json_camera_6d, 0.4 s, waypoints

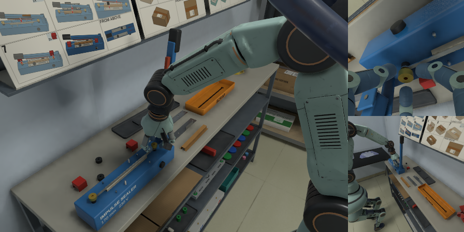R -63 89 844, -13 63 76, -98 -21 1, 28, tips 0 -22 146, 19 11 146, -19 11 147. Base. Camera 1489, 1 -82 -57
{"arm": {"position": [-0.063, 0.089, 0.844], "rotation": [-0.163, 0.747, -0.645, -0.978, -0.207, 0.007], "gripper": 0.028, "thumb": [0.000, -0.022, 0.146], "index": [0.019, 0.011, 0.146], "middle": [-0.019, 0.011, 0.147]}, "base": [0.000, 0.000, 0.000]}

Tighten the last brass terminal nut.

{"arm": {"position": [-0.063, 0.092, 0.852], "rotation": [0.242, 0.738, -0.630, -0.943, 0.028, -0.330], "gripper": 0.028, "thumb": [0.000, -0.022, 0.146], "index": [0.019, 0.011, 0.146], "middle": [-0.019, 0.011, 0.146]}, "base": [0.000, 0.000, 0.000]}
